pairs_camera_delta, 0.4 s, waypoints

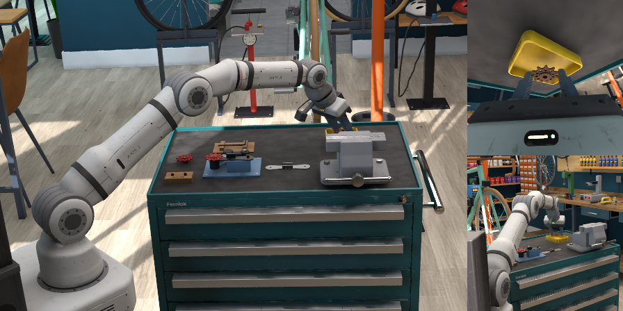R 306 -72 2177, 47 64 61, -60 -28 75, 46. Base. Camera 856, -6 -92 -40

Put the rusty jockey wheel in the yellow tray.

position x=+1 y=+18 z=+8 grip=-10 | base forward=+0 left=+0 turn_left=+0.0
